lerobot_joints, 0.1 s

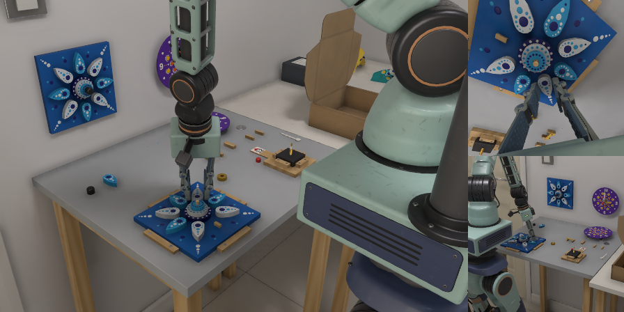R joints -32 48 -18 126 5 1 57, 437 49 38, 19 -17 -97, 66 75 0, 27. Torso joints 429. Camera -173 578 562, 60 -64 -48, -72 -70 2
{"j1.pos": -31.6, "j2.pos": 47.7, "j3.pos": -17.8, "j4.pos": 125.8, "j5.pos": 5.0, "j6.pos": 0.9, "j7.pos": 56.7, "grip.pos": 20, "t1.pos": 428.8}

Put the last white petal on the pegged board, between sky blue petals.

{"j1.pos": -31.6, "j2.pos": 47.7, "j3.pos": -17.7, "j4.pos": 125.8, "j5.pos": 5.0, "j6.pos": 0.9, "j7.pos": 56.7, "grip.pos": 29, "t1.pos": 428.8}
